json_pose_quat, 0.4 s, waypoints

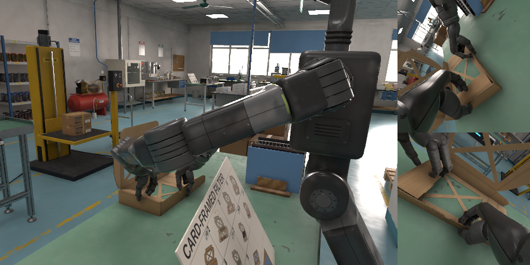R 445 -56 14, -15 12 -98, 98 -8 -16, 0, tips 16 39 124, 26 49 123, 6 50 123, -10 43 56, -22 42 51. L 530 99 55, 19 -5 -98, 6 100 -4, 35, tips 15 -19 125, 23 -64 122, 6 -73 125, -10 -40 66, -21 -39 60. Base. Camera -7 856 502, 40 -89 -23, -91 -41 4
{"right": {"position": [0.445, -0.056, 0.014], "rotation": [0.093, -0.734, -0.672, 0.014], "gripper": 0.000, "thumb": [0.016, 0.039, 0.124], "index": [0.026, 0.049, 0.123], "middle": [0.006, 0.050, 0.123], "ring": [-0.010, 0.043, 0.056], "little": [-0.022, 0.042, 0.051]}, "left": {"position": [0.530, 0.099, 0.055], "rotation": [0.098, 0.028, 0.995, -0.021], "gripper": 0.035, "thumb": [0.015, -0.019, 0.125], "index": [0.023, -0.064, 0.122], "middle": [0.006, -0.073, 0.125], "ring": [-0.010, -0.040, 0.066], "little": [-0.021, -0.039, 0.060]}, "base": [0.000, 0.000, 0.000]}

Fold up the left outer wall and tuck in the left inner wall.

{"right": {"position": [0.447, -0.056, 0.013], "rotation": [0.094, -0.734, -0.672, 0.017], "thumb": [0.020, 0.074, 0.104], "index": [0.020, 0.037, 0.117], "middle": [0.005, 0.039, 0.116], "ring": [-0.011, 0.043, 0.056], "little": [-0.021, 0.041, 0.051]}, "left": {"position": [0.533, 0.098, 0.052], "rotation": [0.111, 0.024, 0.993, -0.026], "gripper": 0.030, "thumb": [0.015, -0.022, 0.125], "index": [0.024, -0.068, 0.126], "middle": [0.006, -0.066, 0.125], "little": [-0.021, -0.039, 0.059]}}
